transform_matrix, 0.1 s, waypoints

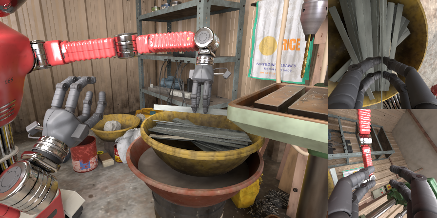R 560 -56 700, 8 82 57, -10 -57 82, 31, tips 19 -24 147, 18 24 146, -18 24 146, -18 -24 147. L 809 204 588, -4 -29 -96, -11 -95 29, 0, tips 18 5 146, 18 -7 146, -18 -7 146, -18 5 145. Camera 838 -494 795, -21 93 -29, 98 22 -1
right matrix: -0.992 -0.097 0.080 0.560 0.121 -0.565 0.816 -0.056 -0.034 0.819 0.572 0.700; gripper: 0.031; thumb: 0.019 -0.024 0.147; index: 0.018 0.024 0.146; middle: -0.018 0.024 0.146; ring: -0.018 -0.024 0.147
left matrix: 0.993 -0.110 -0.039 0.809 -0.117 -0.951 -0.286 0.204 -0.005 0.288 -0.957 0.588; gripper: 0.000; thumb: 0.018 0.005 0.146; index: 0.018 -0.007 0.146; middle: -0.018 -0.007 0.146; ring: -0.018 0.005 0.145

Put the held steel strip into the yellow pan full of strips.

right matrix: -0.992 -0.098 0.082 0.560 0.123 -0.564 0.817 -0.055 -0.034 0.820 0.571 0.701; thumb: 0.019 -0.024 0.146; middle: -0.018 0.023 0.146; ring: -0.018 -0.024 0.146
left matrix: 0.993 -0.115 -0.026 0.813 -0.118 -0.967 -0.228 0.209 0.001 0.230 -0.973 0.525; thumb: 0.018 -0.024 0.125; index: 0.018 0.034 0.114; middle: -0.018 0.034 0.114; ring: -0.018 -0.033 0.116
